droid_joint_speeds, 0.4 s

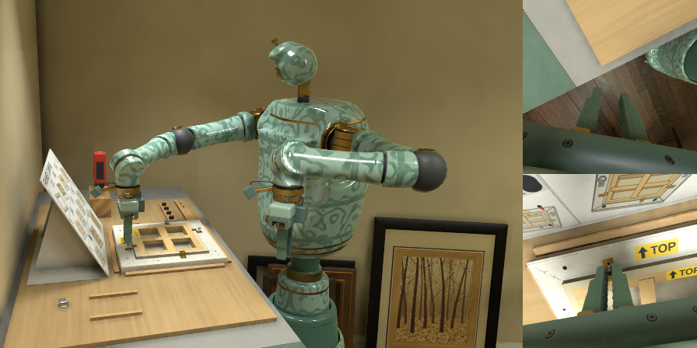R joints 86 6 -88 51 -130 102 24, 588 -61 951, 0 0 -100, -17 -98 0, 8. L joints 102 84 -95 121 -125 111 -49, 365 398 1044, 0 0 -100, -77 -64 0, 24. Torso joints 364. Base. Camera 944 1240 1450, -50 -83 -22, -86 51 5

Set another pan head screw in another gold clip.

[-0.02, -0.01, 0.00, -0.02, 0.00, -0.03, 0.00, 1.00, 0.00, 0.00, 0.00, 0.00, 0.00, 0.00, 0.00, 0.78, 0.000, 0.000, 0.000, 0.000]
